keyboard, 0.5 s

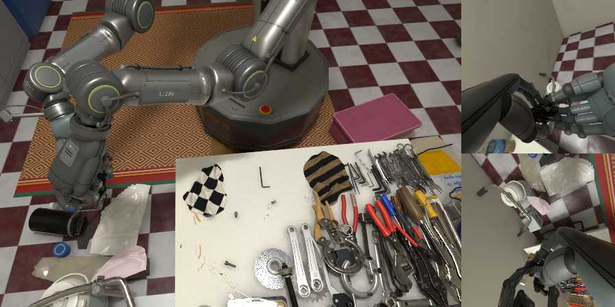R -333 581 281, 49 -1 -87, 3 100 1, 2, tips 17 44 148, 24 64 149, 4 63 149, -15 62 144, -33 62 130. L -302 567 269, 4 100 3, 63 -5 77, 49, tips 17 -21 148, 28 -87 149, 8 -88 150, -11 -48 71, -26 -48 64. Camera 830, -1 85 52, 100 1 0

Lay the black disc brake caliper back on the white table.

R> x2 L> a1 w1 q3 z6 thumb 1 0 0 index 0 -3 0 middle 0 -2 0 ring 0 0 3 little -1 0 3
